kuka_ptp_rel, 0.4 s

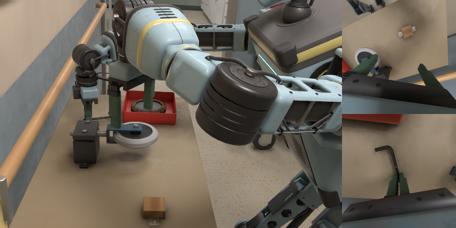R joints 111 20 -93 52 -91 83 -166, 661 -205 18, 1 0 -100, -30 95 -1, 6. L joints 129 36 -84 98 102 -101 31, 501 168 220, 0 0 -100, 55 83 1, 110. Torso joints 406. Base. Camera 473 927 580, -7 -90 -43, -100 5 6

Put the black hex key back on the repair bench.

R: PTP_REL {A1 -0.48, A2 -0.17, A3 -0.09, A4 -0.44, A5 -0.14, A6 -0.47, A7 -0.24}
R: GRIP(0.0)
L: PTP_REL {A1 -0.01, A2 -0.05, A3 -0.01, A4 -0.06, A5 -0.01, A6 -0.01, A7 -0.02}
